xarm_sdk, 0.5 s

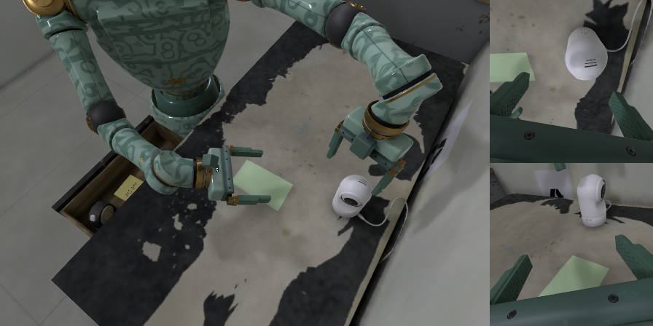R 615 185 843, 7 95 -29, 100 -7 1, 110. L 680 363 918, 11 -15 -98, 86 50 2, 105. Camera 940 111 1464, -51 6 -86, 18 98 -4
right.set_servo_cartesian([615.3, 184.8, 842.8, 178.3, -73.0, 87.7])
right.set_gripper_position(850)
left.set_servo_cartesian([679.8, 363.3, 918.4, 178.5, 10.7, 119.9])
left.set_gripper_position(811)

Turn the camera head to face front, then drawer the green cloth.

right.set_servo_cartesian([615.3, 184.6, 842.9, 178.3, -73.0, 87.7])
left.set_servo_cartesian([694.2, 371.8, 919.8, 179.8, 0.9, 136.8])
left.set_gripper_position(780)
